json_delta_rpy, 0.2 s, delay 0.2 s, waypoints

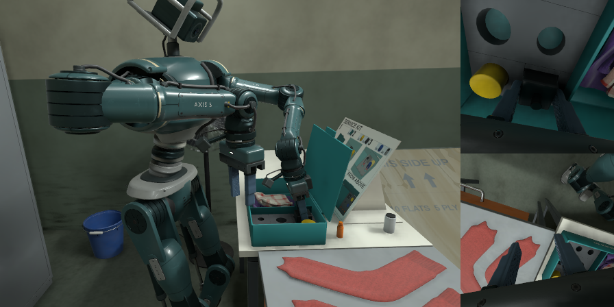R 330 -263 1023, 1 2 -100, -79 62 0, 49. L 441 -10 869, 22 8 -97, -34 94 0, 46. Base. Camera 523 -866 1309, -33 90 -28, 94 33 -3

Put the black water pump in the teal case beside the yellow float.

{"right": {"position": {"x": -0.2, "y": -0.1, "z": -0.5}}, "left": {"position": {"x": 0.2, "y": 0.2, "z": -10.0}, "rotation": {"roll": 0.0, "pitch": -0.1, "yaw": 0.0}, "grip": 0.36}, "base": {"forward": 0.2, "left": 0.3, "turn_left": -0.1}}
